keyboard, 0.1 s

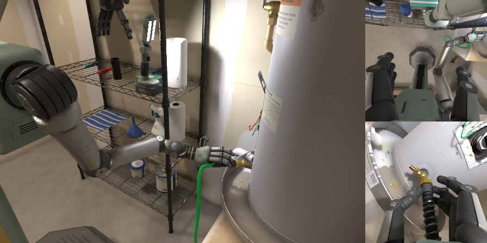R 194 631 795, 97 13 -21, 2 -89 -45, 16, tips 0 -16 144, 23 31 147, 0 18 147, -23 11 142. L -265 142 990, 0 100 0, 83 0 -55, 126, tips 0 76 145, 23 -74 147, 0 -74 147, -23 -74 147. Camera 1355, 0 48 88, 100 0 0

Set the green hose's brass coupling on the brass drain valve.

R> r1 i4 j1 x15
